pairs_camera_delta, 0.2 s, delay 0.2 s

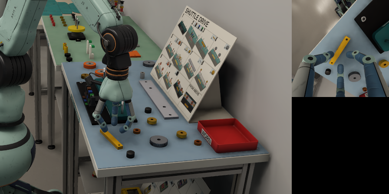R -90 81 1270, -8 91 41, 85 -15 51, 37, tips 0 -28 147, 23 13 147, -23 14 146. Base. Camera 639, 8 -91 -40

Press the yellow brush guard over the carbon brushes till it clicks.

position x=-4 y=+16 z=+7 rotation rx=-0.1 ry=-0.1 rz=-0.2 grip=+1 thumb thumb_x=+0 thumb_y=+1 thumb_z=+0 index index_x=+1 index_y=+0 index_z=+0 middle middle_x=+0 middle_y=+0 middle_z=+0 | base forward=+0 left=+0 turn_left=+0.0
